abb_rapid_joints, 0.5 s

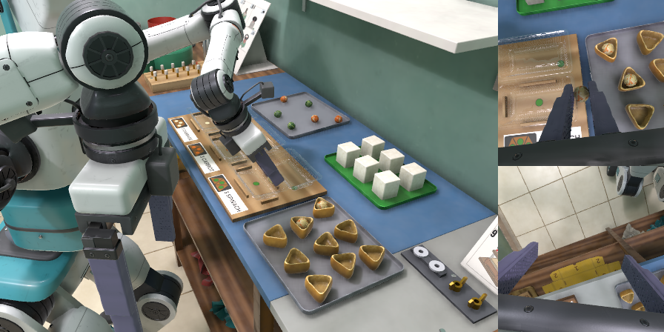R joints -6 119 32 106 -54 103 -150, 342 -376 261, 0 0 -100, 0 100 0, 128. L joints 109 13 -101 107 -100 95 121, 470 62 101, 43 25 -87, 50 -87 -1, 23. Torso joints 258. Base. Camera 485 -688 616, -8 83 -55, 100 8 -1
T_ROB_R: MoveAbsJ [-5.8,119.4,31.9,105.8,-54.2,103.0,-149.9], vmax, fine, tool0;
T_ROB_R: g_MoveTo 128.0;
T_ROB_L: MoveAbsJ [108.9,13.1,-100.9,106.7,-99.7,94.9,121.3], vmax, fine, tool0;
T_ROB_L: g_MoveTo 22.5;
Set_torso [257.7];
Set_base [0.0,0.0,0.0];

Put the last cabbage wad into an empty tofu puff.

T_ROB_R: MoveAbsJ [-5.8,119.4,31.8,105.9,-54.2,102.9,-149.9], vmax, fine, tool0;
T_ROB_L: MoveAbsJ [104.9,-7.9,-100.4,89.0,-99.5,95.3,124.8], vmax, fine, tool0;
T_ROB_L: g_MoveTo 22.2;
Set_torso [258.9];
